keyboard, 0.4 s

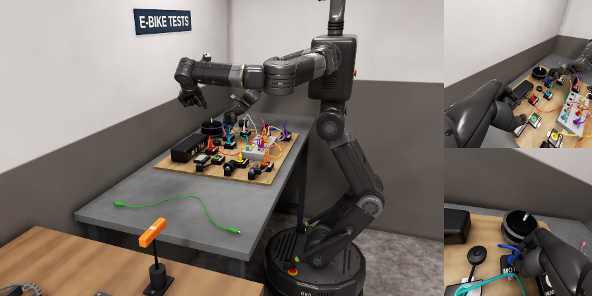R 19 533 1681, -21 96 -17, -62 0 78, 0, tips 15 38 123, 16 58 125, 6 45 63, -10 42 57, -22 42 51. L -86 307 1291, 45 82 36, 62 0 -78, 11, tips 15 -29 125, 15 -66 126, 6 -43 74, -10 -40 66, -22 -39 59. Base. Camera 1421, -1 35 94, 100 2 0

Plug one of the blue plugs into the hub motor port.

R> d1 f6
